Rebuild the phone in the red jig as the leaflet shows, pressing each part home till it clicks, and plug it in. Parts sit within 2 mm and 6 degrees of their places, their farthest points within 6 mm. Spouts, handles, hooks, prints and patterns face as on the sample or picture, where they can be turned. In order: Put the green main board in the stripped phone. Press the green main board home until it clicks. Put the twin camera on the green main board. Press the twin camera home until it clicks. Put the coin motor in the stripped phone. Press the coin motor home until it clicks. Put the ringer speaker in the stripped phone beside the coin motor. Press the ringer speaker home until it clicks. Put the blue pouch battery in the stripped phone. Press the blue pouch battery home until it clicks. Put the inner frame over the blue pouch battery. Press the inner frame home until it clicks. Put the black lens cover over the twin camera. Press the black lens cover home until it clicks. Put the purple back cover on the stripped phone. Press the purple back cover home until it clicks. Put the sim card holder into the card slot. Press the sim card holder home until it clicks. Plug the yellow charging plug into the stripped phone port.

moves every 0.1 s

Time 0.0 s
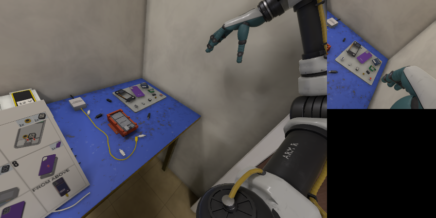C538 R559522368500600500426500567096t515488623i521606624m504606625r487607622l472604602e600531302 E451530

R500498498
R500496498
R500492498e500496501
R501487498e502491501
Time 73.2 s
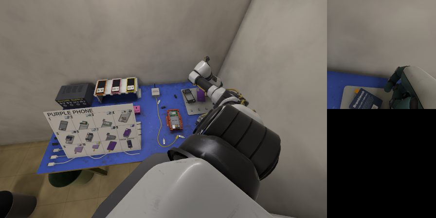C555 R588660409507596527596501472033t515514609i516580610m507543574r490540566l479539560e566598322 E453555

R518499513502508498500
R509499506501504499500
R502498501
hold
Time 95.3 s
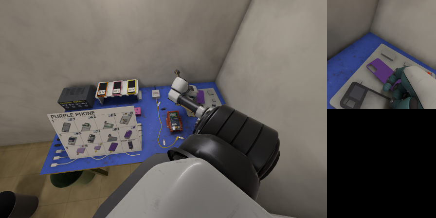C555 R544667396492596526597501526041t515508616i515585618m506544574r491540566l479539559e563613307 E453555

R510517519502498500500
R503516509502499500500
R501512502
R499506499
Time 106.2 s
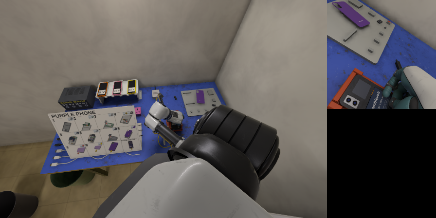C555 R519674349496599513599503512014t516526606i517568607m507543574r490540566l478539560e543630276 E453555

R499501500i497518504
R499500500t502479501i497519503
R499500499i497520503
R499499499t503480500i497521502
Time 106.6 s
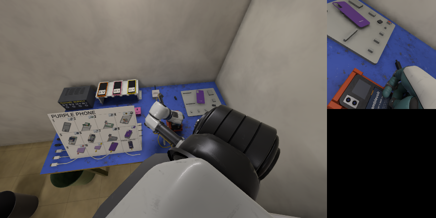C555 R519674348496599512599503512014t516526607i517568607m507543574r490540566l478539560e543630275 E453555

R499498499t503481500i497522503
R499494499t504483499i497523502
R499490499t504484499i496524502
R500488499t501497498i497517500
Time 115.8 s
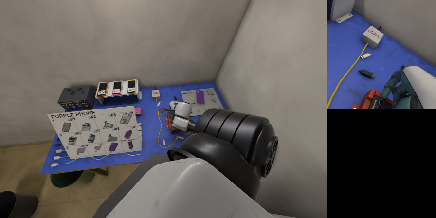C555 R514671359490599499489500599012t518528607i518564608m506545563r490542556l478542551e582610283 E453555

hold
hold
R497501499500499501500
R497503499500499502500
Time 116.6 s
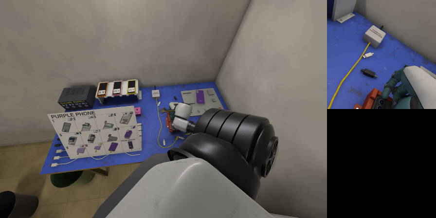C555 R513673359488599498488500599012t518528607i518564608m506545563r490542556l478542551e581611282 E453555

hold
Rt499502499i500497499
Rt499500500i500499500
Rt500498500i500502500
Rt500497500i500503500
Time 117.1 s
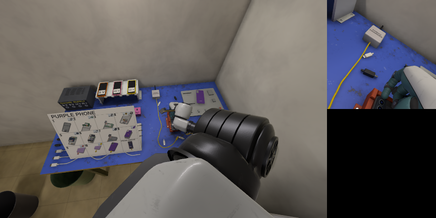C555 R513673359488599498488500599013t517527607i518565608m506545563r490542556l478542551e581611282 E453555

hold
Rt500500499m500499504r500499502l500499501
R499498500m500500506r500499506l501498505
R499496500m500500506r500499505l500498504
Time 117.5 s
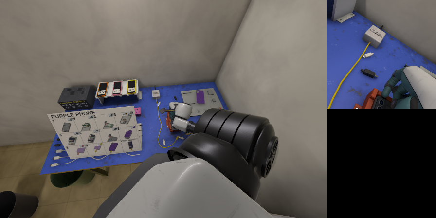C555 R513673359488599498488500599015t517526606i518567608m506544567r490541560l479540553e581611282 E453555

R499494499t500501500m500500506l501498504
R499493499m500499505r500500502l500499504
R498494503m500499504r500500502
R496496508499500499500r500500502
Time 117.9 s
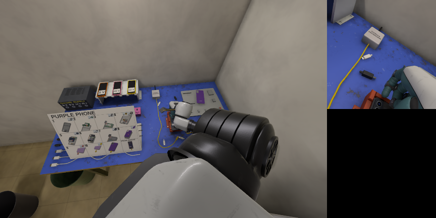C555 R513671360488599498488500599014t518526606i518567608m506543573r490541563l478539558e582609284 E453555

R496498511498500499500r500500502l501500502
R496499511498500499500r500500502
R497500508r500500502
R498501504500500499500r500500502
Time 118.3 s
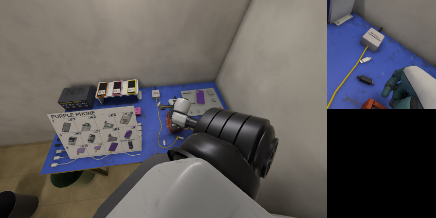C555 R512672363489599496488503599014t518527606i518567608m506543574r490541565l479539560e580610287 E453555

R499502501
R499502500
R499503500
R499507500
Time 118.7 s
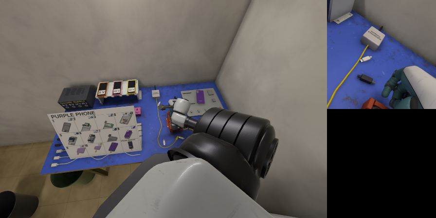C555 R512673364490599496488502599014t517527606i518567608m506543574r490541566l479539560e579611286 E453555

R498509499
R499512499
R500515500i499500499
R500517501t501498503
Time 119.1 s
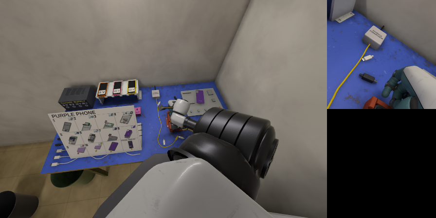C555 R512674365490599497487502599012t516528602i517567608m506543574r490541566l479539560e577613287 E453555

R500518501t502497505
hold
R501517502t502496508
R498501503500500500500t503494507i500501500
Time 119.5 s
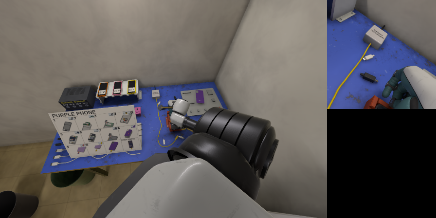C555 R511675366490599496487503599012t516529601i517568608m506543574r490541566l479539560e576614288 E453555

Rt503493508
Rt503492507
Rt504495506
hold
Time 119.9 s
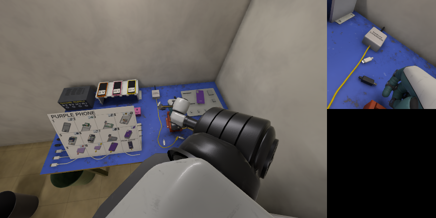C555 R511673365490599496487503599017t516524606i517568608m506543574r490541566l479539560e577613287 E453555

R500504497
Rt505496505
R500503498
hold
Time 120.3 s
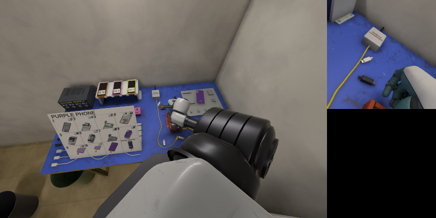C555 R512673365490599496487502599015t517526608i517568608m506543574r490541566l479539560e578612287 E453555

R499502498
R499502498t504495503
R499501498
R500500499t503495502
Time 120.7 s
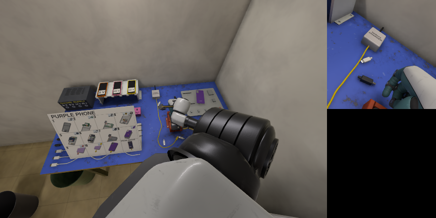C555 R512673364490599496487502599016t519525609i517568608m506543574r490541566l479539560e578612287 E453555

Rt501495501
R500498499
R499493499t499497500
R499487499t498499500
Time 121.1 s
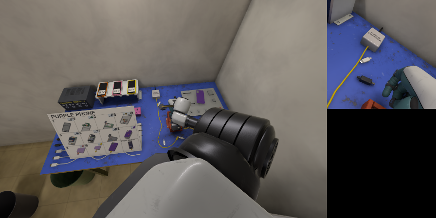C555 R512671364490599496487502599020t520521609i517568608m506543574r490541566l479539560e580610287 E453555

R499484500t497503498
R499487499t498504497
R499493499
hold
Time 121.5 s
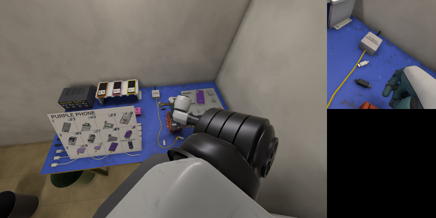C555 R512667364490599496487502599016t517525606i517568608m506543574r490541566l479539560e583607290 E453555

hold
Rt500500501i500501501m500500501
Rt500497506i500506508m499500507
Rt501486515i501518516m499504525
Rt499474517i503530516m499529545
Rt499470511i504529508m500553542
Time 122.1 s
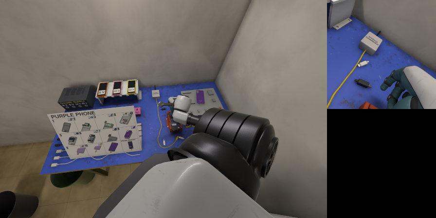C555 R512667364490599496487502599040t518512621i518587624m505547600r490541566l479539560e583607290 E453555

Rt498476502i506516501m499552525
Rt498487499i504507499m502538507
Rm501518501
hold
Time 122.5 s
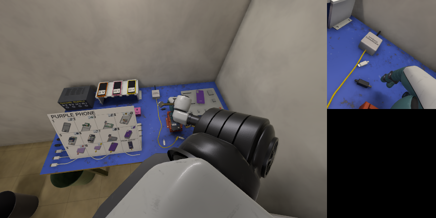C555 R512667364490599496487502599096t515488623i523605625m506604626r490541566l479539560e583607290 E453555

Rm501503500
R499495501500501500500t500515502i501488501m500489500
R501490501500502500500t500516502
R507487505500508500500t500514501i500489500m500489500
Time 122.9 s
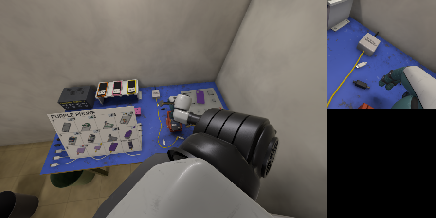C555 R513665364489599497489502599078t515502625i524593626m506596626r490541566l479539560e584605292 E453555

R518488510500517499500t500508499i500492499m500490499
R529491516500527499500t500507500i499497500m500495499r500500499l500500499
R538494521501535499500t500502500i500497500m500497500r499500500l500501500
R544497525501540499500t500511500i500495500m500496500r500500499l500500499
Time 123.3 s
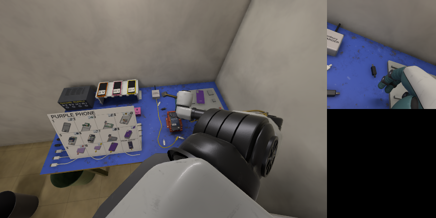C555 R526662372490599501529502596066t515508625i523588626m506589625r490541566l479539559e587598298 E453555

R546498527501543498500t501522497i500488499m500490499r500500497l500500498
R546499527501544498500t500503500i500499500m500497500r500499500l500499500
R546499527501544498500t500490500i500504500m500502500r500500501l500500501
R547499527501544498500
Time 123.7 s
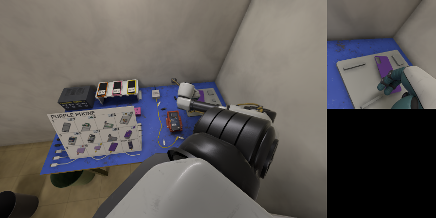C555 R545662383494600508578500562058t515512625i524586625m506586625r490540565l479539559e584597304 E453555

R547498528500545498500
R545500527500543498500
R543504525500541498500
R536512520500534499500
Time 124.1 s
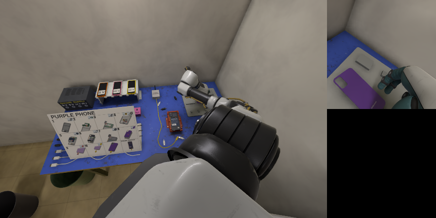C555 R562663393501600509599498515065t515507625i524587625m506587625r490540566l479539560e573601313 E453555

R525520514500525499500
R513524507500514499500
R504521502500506499500
R500513499
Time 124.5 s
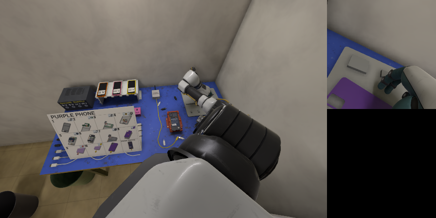C555 R569671397504600509600497491065t515507625i524587625m506587625r490540566l479539560e560607317 E453555

R499505498500500500500
R499500499
hold
hold
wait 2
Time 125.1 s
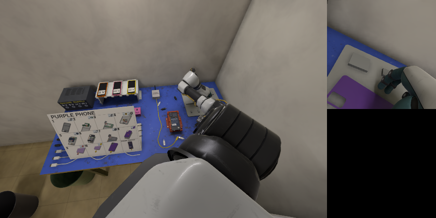C555 R569673397504600508600497491065t515507625i524587625m506587625r490540566l479539560e558608317 E453555

R499498498
R500497497
hold
hold
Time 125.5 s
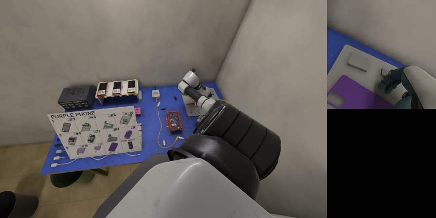C555 R569673396504600508600497491065t515507625i524587625m506587625r490540566l479539560e559608316 E453555

hold
R500502499
R500506499
R500508499
R499507499
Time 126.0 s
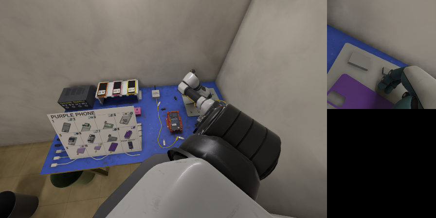C555 R570675396504600508600497491065t515507625i524587625m506587625r490540566l479539560e557608317 E453555

R499505499
R499502499
hold
hold
R500499499t500506500i500494500m500494500
